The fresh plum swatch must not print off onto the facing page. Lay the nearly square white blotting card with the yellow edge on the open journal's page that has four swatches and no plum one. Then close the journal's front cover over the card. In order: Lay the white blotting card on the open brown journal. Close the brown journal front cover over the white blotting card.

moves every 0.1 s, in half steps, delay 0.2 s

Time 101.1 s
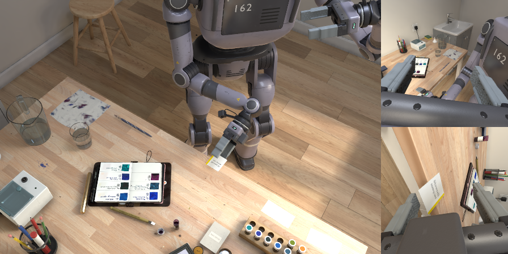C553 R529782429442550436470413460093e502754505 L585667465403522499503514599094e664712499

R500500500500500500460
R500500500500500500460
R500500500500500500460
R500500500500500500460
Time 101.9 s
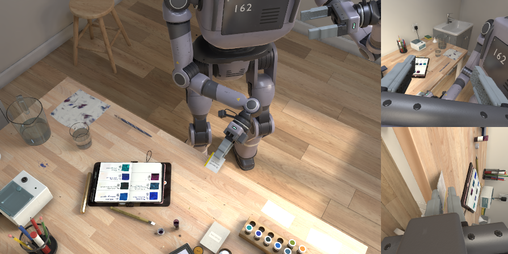C553 R529782429442550436470413460003e502754505 L585667465403522499503514599094e664712499

hold
hold
R491476499
R480452499
R464444496502496499500
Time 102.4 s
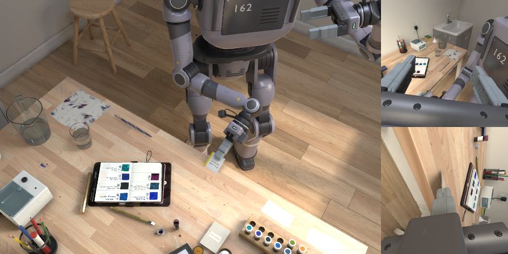C553 R529779429442550436470413460000e502754505 L585667465403522500503514599094e664712499

R447446495504492499500
R426460492504488499500
R413478490506484500500
R404490489508482499500
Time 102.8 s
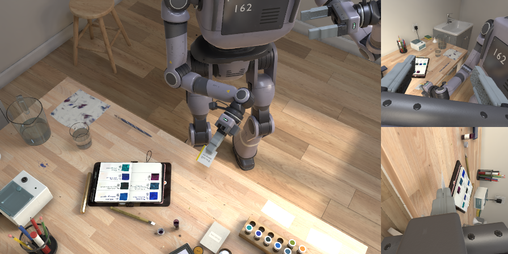C553 R517768428447552434471415456000e490754506 L585667465403522500503514599094e664712499

R399496487509480496500
R397498488509478496500e383468523
R398498489509478496500
R396498490510478498500
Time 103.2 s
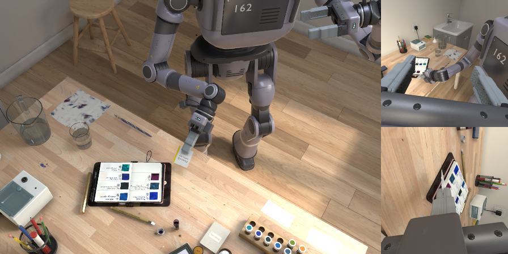C553 R496767425458558430477419446000e466750511 L585667465403522500503514599094e664712499

R396498490510478498500
R398498491509478496500
R398498491509478496500
R397498492509478496500
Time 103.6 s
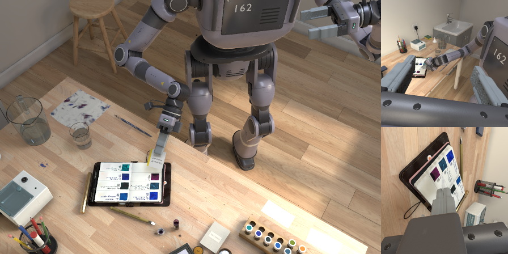C553 R473767423472564429485424437000e442736518 L585667465403522500503514599094e664712499

R398498491509478496500
R400496491509480496500e440392512
R407496492509480496500e457400505
R427496493507484497500e474424499
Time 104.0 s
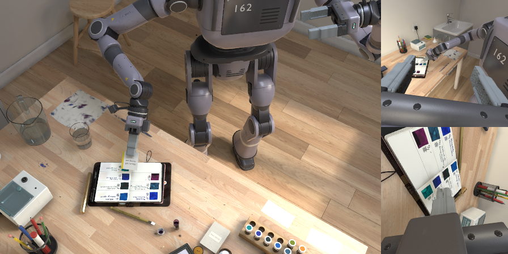C553 R453766421484569430494428431000e428718522 L585667465403522500503515599094e664712499

R447496495504490499500
R471498498502494499500
hold
R500502500501502502500
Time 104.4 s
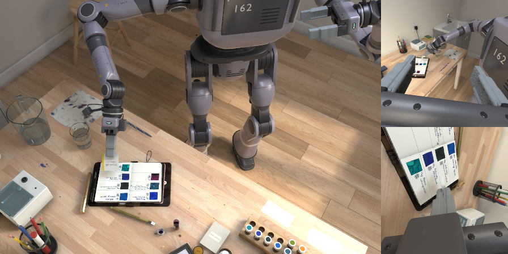C553 R438765420493573432500431427000e422701522 L585667465403522499503514599094e664712499

R500502500
hold
hold
R499510496
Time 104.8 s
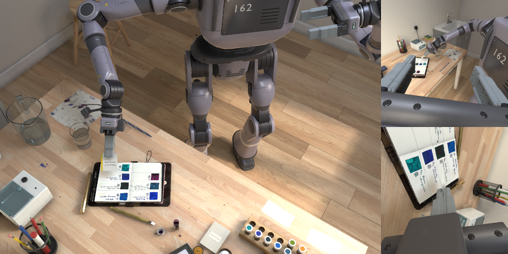C553 R438765420493573432500432427000e421700522 L585667465403522500503514599094e664712499

R496522491
R495528487
R495528487
R496526489
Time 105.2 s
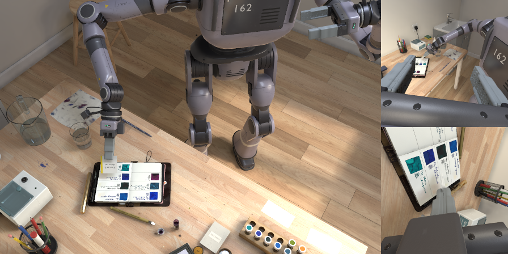C553 R437770418492573432500432427000e422701519 L585667465403522499503514599094e664712499

R496522491500500500514
R498514494
hold
hold
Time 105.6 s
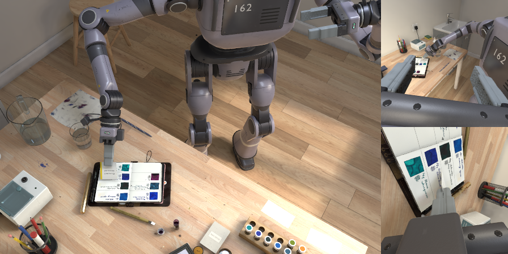C553 R437774416492573432500432427000e423704517 L585667465403522499503514599094e664712499

hold
hold
R500502500
R498510501
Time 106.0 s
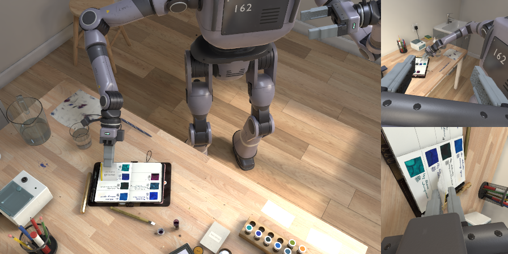C553 R437774416492573432500432427014e423705517 L585667465403522499503514599094e664712499

R499520503
R501524508
R501520515
R500506522
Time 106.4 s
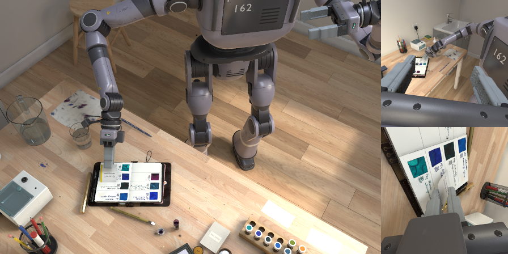C553 R437778417492573432500432427014e424708518 L585667465403522499503514599094e664712499

R501490525
R501470519
R500454511
R500452504
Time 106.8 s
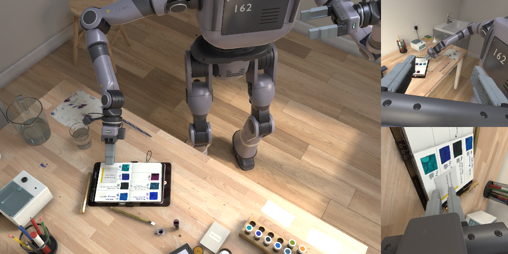C553 R437776422492573432500431427014e422704521 L585667465403522500503515599094e664712499

R501462502
R500478500
hold
hold
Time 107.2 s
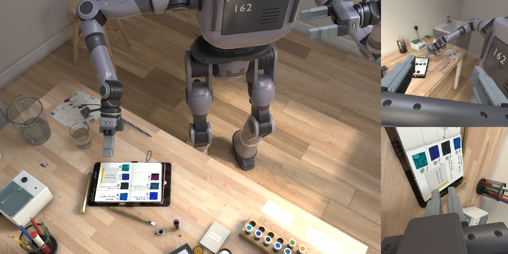C553 R437768422492573432500432427014e421699523 L585667465403522500503514599094e664712499

hold
R516500496499508498531
R535502491497516499500
R549502488496524500500e510530470
R553500487495528498500e521560475
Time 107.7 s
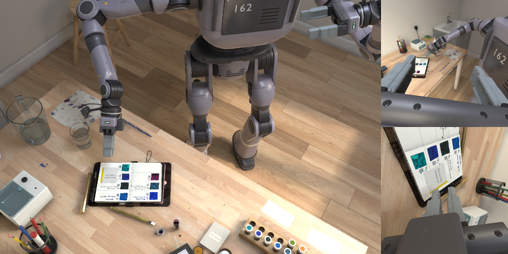C553 R439768422490573432497431427014e422701521 L585667465403522499503515599094e664712499

R560500484495530498500e538596481
R570502482495532498500
R575500482493534498500
R571502484493532498500
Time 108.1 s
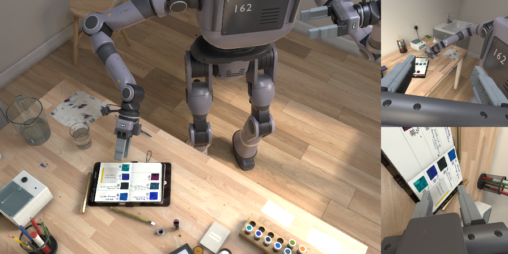C553 R451768419476570433481429433045e430719515 L585667465403522499503515599094e664712499

R559510486495528498500
R541528491496520500500
R526536495497512499500
R510536498
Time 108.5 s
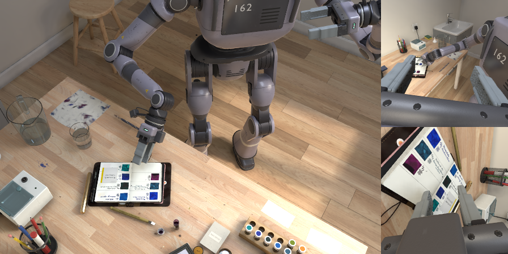C553 R466769415462567437465426442045e445736508 L585667465403522499503514599094e664712499

R502532499500500500500
R498528501
R509520507
R524514519
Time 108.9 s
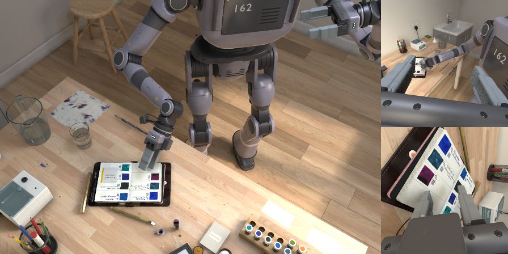C553 R468777415459567438464426444045e449739508 L585667465403522499503515599094e664712499

R544514531502500499500
R552514536502502499500
R555514537
R555514539502500499500
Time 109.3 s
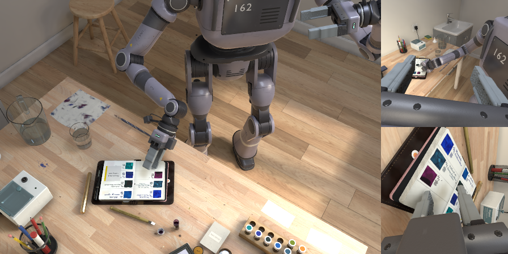C553 R473777418458565437464424446044e452742509 L585667465403522499503515599094e664712499

R555514539
R555514539503500497500
R553514540503502497500
R553514538
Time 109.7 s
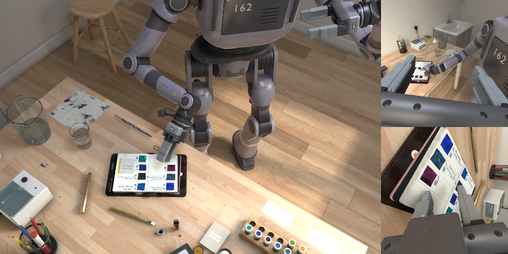C553 R484777426457564436464423447044e458746511 L585667465403522500503515599094e664712499

R552514536504500499500
R547514534502500499500
R535504525
R519486516
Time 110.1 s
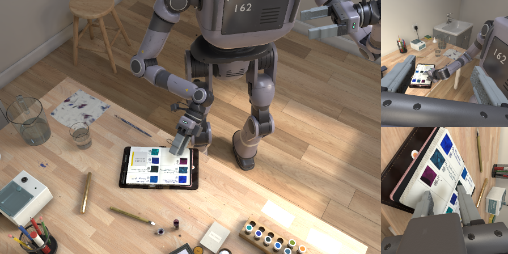C553 R495777432456563436464422449043e465750513 L585667465403522500503515599094e664712499

R517476511500504500500
R529476515492512501500
R543490524488518502500
R551498528486520503500e572522509
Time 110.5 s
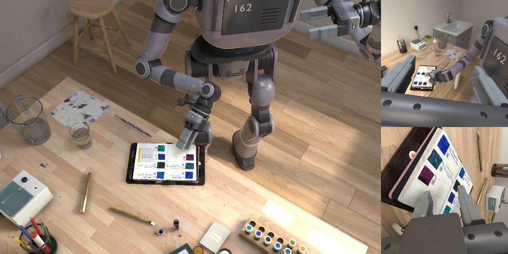C553 R500774436454562437462422450045e470752512 L585667465403522500503514599094e664712499

R555502526484522504500e588524524
R556504528484522504500e598520538
R550502526486520503500e580510525
R538502522491514504500e544500498
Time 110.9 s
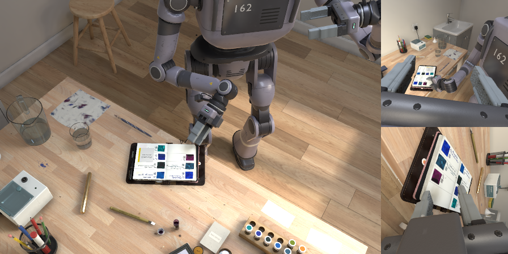C553 R511773442442554439458416466045e488757517 L585667465403522500503514599094e664712498

R524502512494508502500e518498485
hold
hold
R500500500500500500500
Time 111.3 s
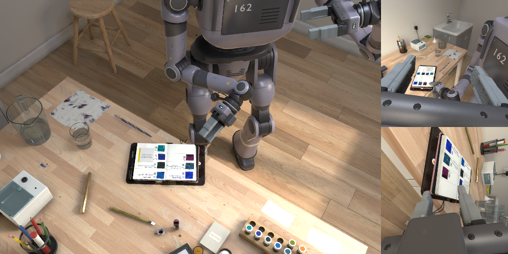C553 R519774446436549441457413475045e494757516 L585667465403522500503514599094e664712499

hold
R500500500
hold
R500506500498504501500
R501516502492508501500e504498494
R501526504488512502500e506498493
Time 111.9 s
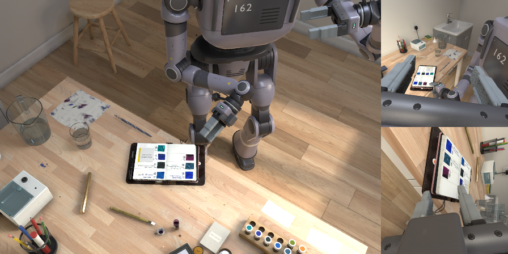C553 R519774446435549441457413476045e495757516 L585667465403522499503514599094e664712499

R502532506486514503500e511500494
R503532507485514501500e512498487
R502532506485514501500e509496479
R496530501488514502500e510496481
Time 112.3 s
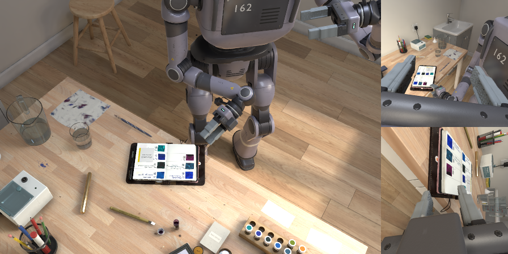C553 R519780447429542444457411488045e497756514 L585667465403522499503515599094e664712499

R488526496490512502500
R481516490494508500500
R472506483e495502508
R472496483500500500500e492502512
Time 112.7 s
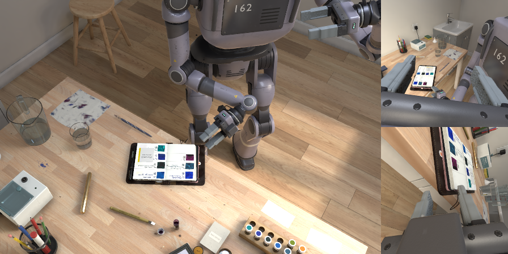C553 R517786447423535447458409501045e498756511 L585667465403522499503514599094e664712499

R483482489e493502509
R493470494498500501495e498502507
R497466497
R499464498500500500487
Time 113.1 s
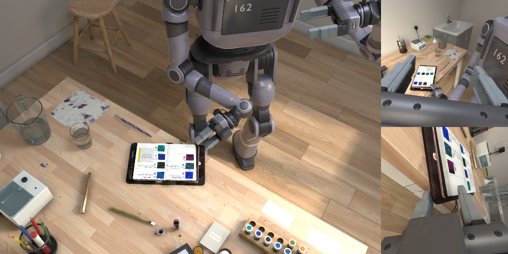C553 R513783443423535447458409502045e497756513 L585667465403522499503514599094e664712499

R501464497
R502472499e506500504
Re507500508
R500498500
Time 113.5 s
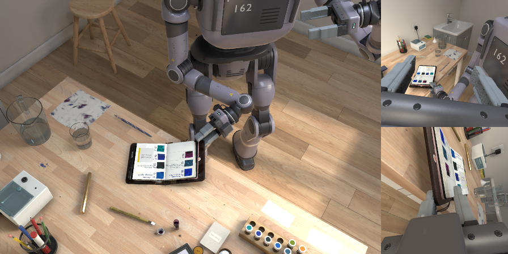C553 R513776443423535447457410502032e497756513 L585667465403522500503514599094e664712499

hold
R500500500500500500468
hold
hold
hold
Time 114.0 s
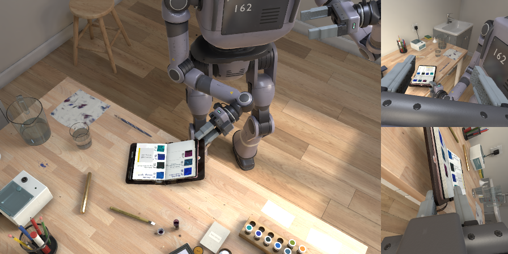C553 R513775443423535447458409502032e497756514 L585667465403522500503515599094e664712499

hold
hold
hold
hold
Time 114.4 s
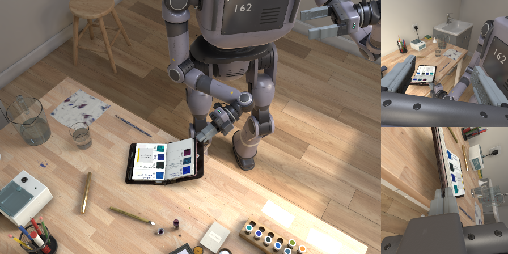C553 R513775443422534447459409502004e497756514 L585667465403522499503515599094e664712499

R486488492501500485500e495504515
R471474485499500470500e489506528
R455470478497500465500e489504534
R444472472497500465500e485502527
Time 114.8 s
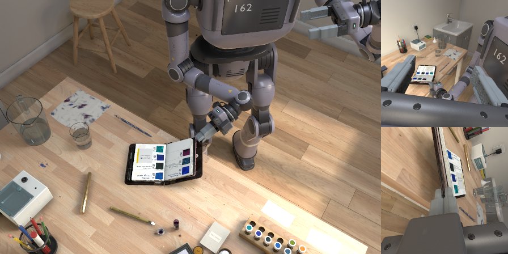C553 R510772441426543447449414502004e496757517 L585667465403522499503515599094e664712499

R436470466497500465500
R428470463498498462500
R421472461498498462500
R422474463497500465500
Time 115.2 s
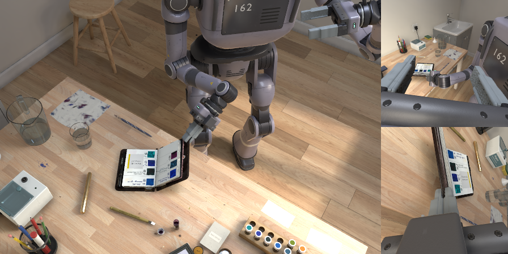C553 R497765435441560446428431502004e492757519 L585667465403522499503515599094e664712499

R423476465497500465500
R426478468498500462500
R433482474498500462500
R442484481499502464512
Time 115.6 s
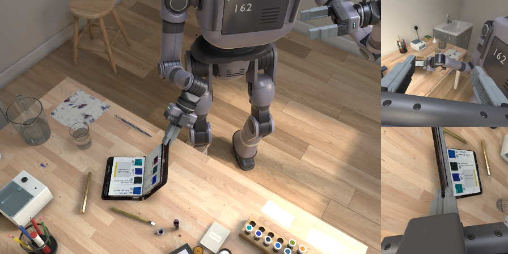C553 R482759427461574446411454501004e485756516 L585667465403522499503515599094e664712499

R452488491497502465500
R456490497499502464500
R459494498499502464500
R460496500499502464500
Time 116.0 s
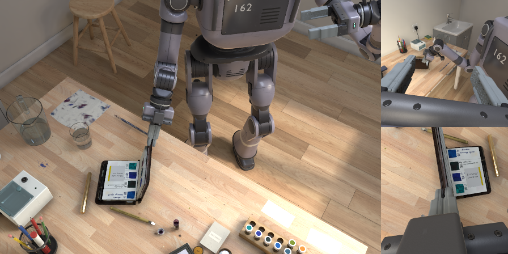C553 R471755425483582445402480501004e482755511 L585667465403522499503515599094e664712499

R461494500499500464500
R464494501499500464503
R468498501499500464500
R468500501500502466504
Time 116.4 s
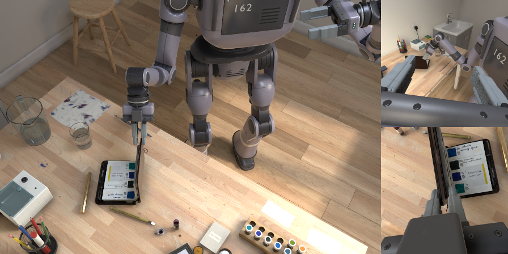C553 R463754425506583445400508502019e480754507 L585667465403522499503515599094e664712499

R466504500500514477500
R461510500499526487504
R463514499502532495500
R463516499504536499504
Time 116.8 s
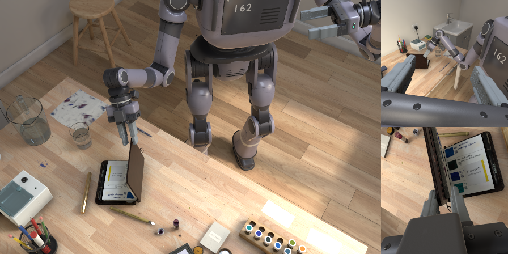C553 R455755425516580443404527511027e479753505 L585667465403522499503515599094e664712499

R463518499502536499500
R463520499501536497503
R469518497502536495500
R473514495502536493500
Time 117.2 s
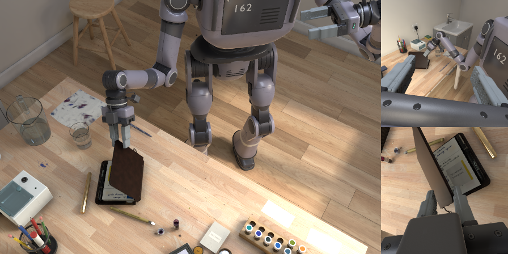C553 R447759425502581442412529537034e482753505 L585667465403522499503515599094e664712499

R474514495501536491500
R477514496501536491504
R477514496498536490500
R477516496498534490503
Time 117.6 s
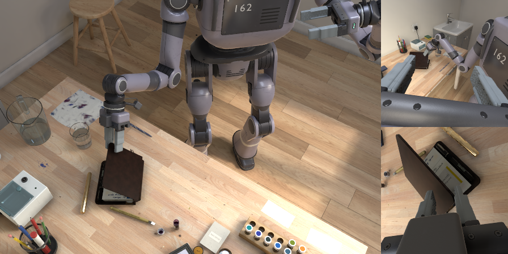C553 R441762424491582444427533560039e486753502 L585667465403522499503514599094e664712499

R477518496496534489500
R477518496494534489500
R475520497496534489500
R476520498495534487504
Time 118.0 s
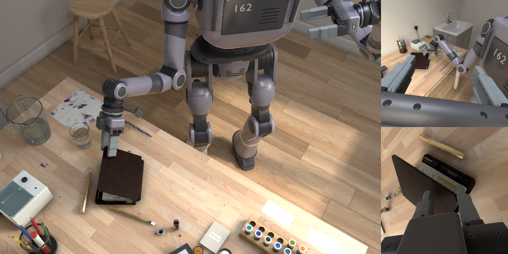C553 R436766423483582445449541576042e490752500 L585667465403522499503515599094e664712499

R478520498493534488500
R478522500493532488500
R478528500493532488500
R477532502493532488500
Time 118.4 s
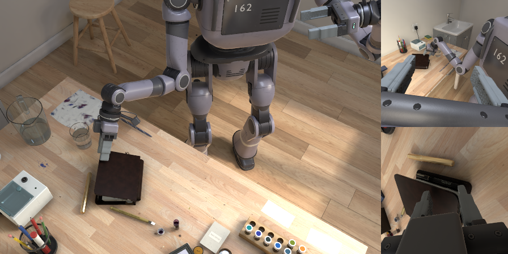C553 R431770422477581446474548584046e494751497 L585667465403522499503515599094e664712499

R482534503494528489500
R486532503495524491503
R492518501498514494500
R496506501499504498500
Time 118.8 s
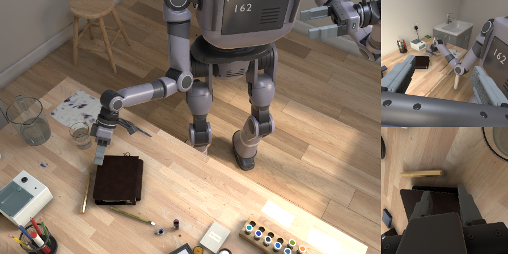C553 R427777423473581448494553585046e496751495 L585667465403522499503514599094e664712499

hold
hold
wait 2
R506486511
R510472520500500500503
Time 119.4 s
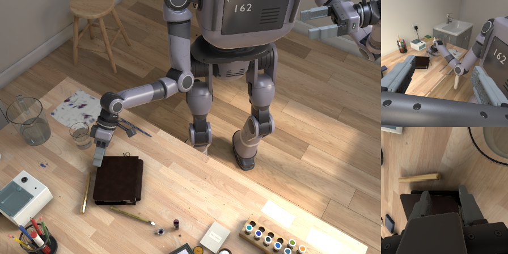C553 R426778423472581448499554584049e496751495 L585667465403522499503514599094e664712499

R510464520
R506460517500500500520
R506444515
R507426512500500500537
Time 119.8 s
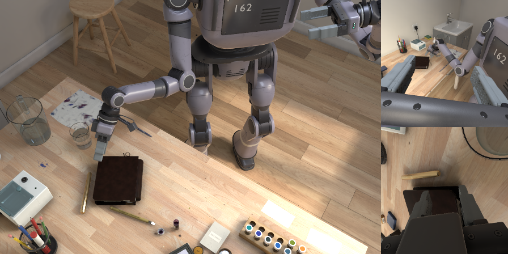C553 R428772427472581448499554584049e498751496 L585667465403522500503514599094e664712499

R507414512
R507412512499500498508
R504428511
R504450509
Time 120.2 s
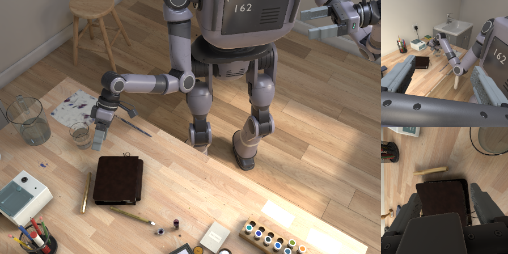C553 R430755430472581448499554584094e496748491 L585667465403522500503514599094e664712499

R501474504
R500492500
hold
hold
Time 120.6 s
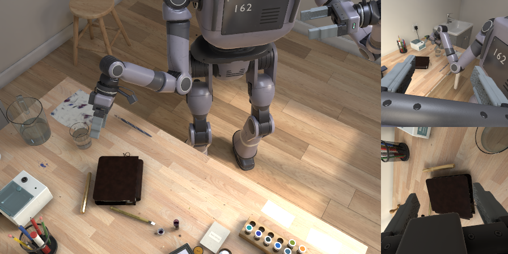C553 R430746431472581448499554584094e494747488 L585667465403522500503514599094e664712499

hold
hold
hold
hold
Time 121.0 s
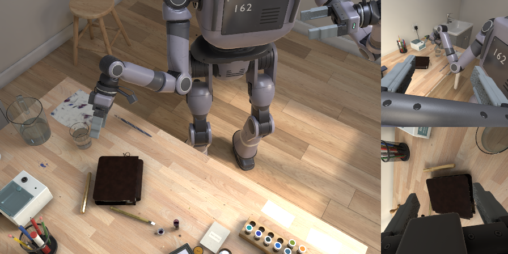C553 R430746431473581448499554584094e494747488 L585667465403522500503514599094e664712499

hold
hold
hold
hold
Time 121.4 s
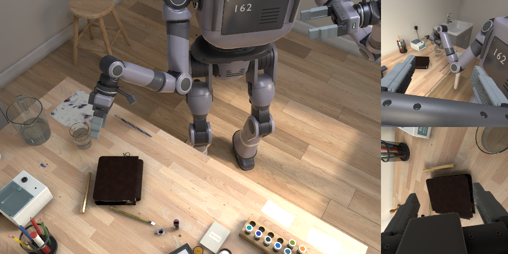C553 R430746431473581448499554584094e495747488 L585667465403522499503514599094e664712499

done
